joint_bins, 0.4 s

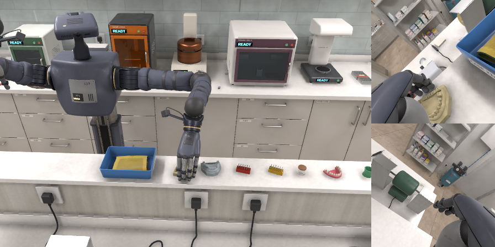R joints 129 32 -80 89 -89 100 -123, 511 -123 535, 0 0 -100, 100 0 0, 96, tips 15 -12 123, 21 106 124, 4 106 125, -13 107 122, -28 104 102. L joints 110 80 -101 87 94 -62 -2, 555 495 275, 2 0 -100, -99 16 -2, 80, tips 15 0 125, 21 -95 126, 4 -94 125, -12 -95 122, -27 -92 108. Torso joints 770. Camera 1392 542 1026, -83 -4 -55, -5 100 0

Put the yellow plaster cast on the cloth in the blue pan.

128 128 128 128 128 128 128 255 128 128 128 128 128 128 128 128 128 128 128 128 128 128 128 128 128 128 128 128 128 128 189 128 125 128 128 133 129 128 134 128 128 132 128 129 135 130 128
